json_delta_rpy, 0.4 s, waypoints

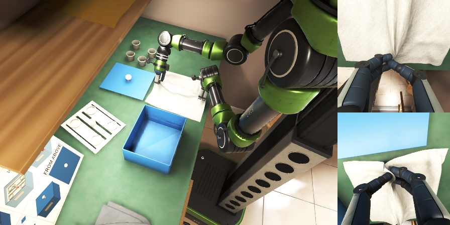R 553 -135 48, 0 0 -100, 13 -99 0, 0, tips 0 -11 142, 12 1 145, -12 2 142. L 301 -169 49, 0 -1 -100, 13 -99 1, 0, tips 0 -4 139, 12 -11 145, -12 -12 144. Base. Camera 183 618 934, 21 -54 -81, -88 -47 9

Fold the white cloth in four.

{"right": {"position": {"x": 5.9, "y": -10.6, "z": 16.3}, "rotation": {"roll": 0.0, "pitch": 0.1, "yaw": -7.0}, "thumb": {"thumb_x": 0.0, "thumb_y": 17.7, "thumb_z": -9.5}, "index": {"index_x": 0.0, "index_y": -16.8, "index_z": -9.1}, "middle": {"middle_x": 0.0, "middle_y": -9.0, "middle_z": -4.6}}, "left": {"position": {"x": 12.3, "y": 18.6, "z": 15.7}, "rotation": {"roll": -0.1, "pitch": -0.6, "yaw": -6.8}, "thumb": {"thumb_x": 0.0, "thumb_y": -13.0, "thumb_z": -7.0}, "index": {"index_x": 0.0, "index_y": 16.9, "index_z": -6.9}, "middle": {"middle_x": 0.0, "middle_y": 12.7, "middle_z": -5.8}}, "base": {"forward": -0.1, "left": 0.1, "turn_left": 0.0}}
